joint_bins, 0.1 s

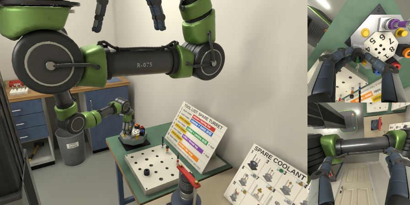R joints 0 79 129 0 111 0, 258 -222 1616, 0 0 -100, 100 0 0, 126, tips 0 -75 146, 12 74 147, -12 74 147. L joints 30 1 89 -8 -51 -168, 470 459 916, 0 -1 -100, 77 64 -1, 24, tips 0 21 145, 12 -20 146, -12 -20 146. Torso joints 812. Base. Camera 85 -691 1639, 41 82 -39, 90 -44 0

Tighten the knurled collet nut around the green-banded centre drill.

128 128 128 128 128 128 255 128 128 128 128 128 128 128 128 128 123 129 126 103 120 170 47 128 130 128 128 126 128 128 126 128 128 128 128 128
